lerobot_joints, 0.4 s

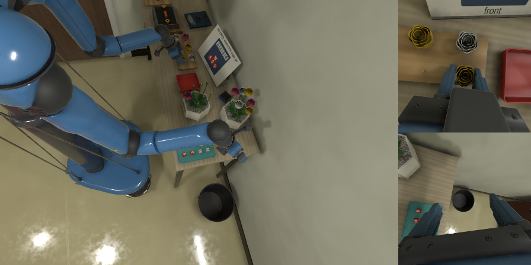R joints 15 14 107 0 -90 144, 590 -352 1033, 49 -13 -86, 29 -91 30, 94. L joints 13 3 86 11 -62 -23, 549 286 841, 49 -6 -87, -12 -99 0, 35. Torso joints 776. Base. Camera 260 -533 1856, 23 32 -92, 95 -29 14
{"right_j1.pos": 14.9, "right_j2.pos": 13.9, "right_j3.pos": 106.6, "right_j4.pos": -0.3, "right_j5.pos": -90.3, "right_j6.pos": 143.6, "right_grip.pos": 100, "left_j1.pos": 13.1, "left_j2.pos": 2.6, "left_j3.pos": 86.3, "left_j4.pos": 11.1, "left_j5.pos": -61.5, "left_j6.pos": -22.6, "left_grip.pos": 38, "t1.pos": 775.7, "forward.pos": 0.0, "left.pos": 0.0, "turn_left.pos": 0.0}

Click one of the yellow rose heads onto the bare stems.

{"right_j1.pos": 14.9, "right_j2.pos": 13.8, "right_j3.pos": 106.7, "right_j4.pos": -0.2, "right_j5.pos": -90.3, "right_j6.pos": 143.6, "right_grip.pos": 100, "left_j1.pos": 12.8, "left_j2.pos": 2.0, "left_j3.pos": 90.5, "left_j4.pos": 10.6, "left_j5.pos": -65.0, "left_j6.pos": -21.5, "left_grip.pos": 27, "t1.pos": 775.7, "forward.pos": 0.1, "left.pos": 0.1, "turn_left.pos": 0.0}
